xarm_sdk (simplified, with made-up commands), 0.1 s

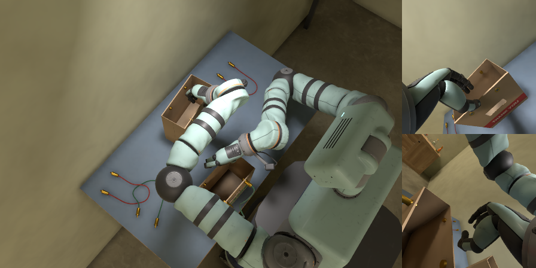R 358 93 223, 32 27 -91, 49 77 40, 11, tips 14 22 90, 14 56 92, 5 36 63. L 517 -53 220, 7 1 -100, -99 -9 -7, 25, tips 13 -21 104, 17 -58 105, 4 -58 105. Base. Camera 172 406 1310, 23 -31 -92, -80 -60 0
right.set_servo_cartesian([358.3, 92.8, 223.1, 156.0, 6.7, 144.3])
right.set_gripper_position(118)
right.move_thumb(14.2, 22.3, 90.4)
right.move_index(14.3, 56.1, 91.6)
right.move_middle(5.2, 36.2, 62.6)
left.set_servo_cartesian([517.1, -52.6, 219.7, -175.9, -0.1, -84.6])
left.set_gripper_position(266)
left.move_thumb(12.9, -20.5, 104.2)
left.move_index(17.5, -58.4, 104.9)
left.move_middle(3.5, -58.3, 105.0)
base.move(0.0, 0.0, 0.0)

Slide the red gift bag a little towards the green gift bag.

right.set_servo_cartesian([374.9, 64.0, 216.8, 155.6, 6.3, 135.1])
right.set_gripper_position(122)
right.move_thumb(14.9, 22.5, 90.4)
right.move_index(14.1, 56.0, 91.6)
right.move_middle(5.2, 36.3, 62.7)
left.set_servo_cartesian([517.2, -52.6, 219.7, -175.9, -0.1, -84.6])
left.set_gripper_position(267)
left.move_thumb(13.0, -20.4, 104.2)
left.move_index(17.5, -58.5, 104.9)
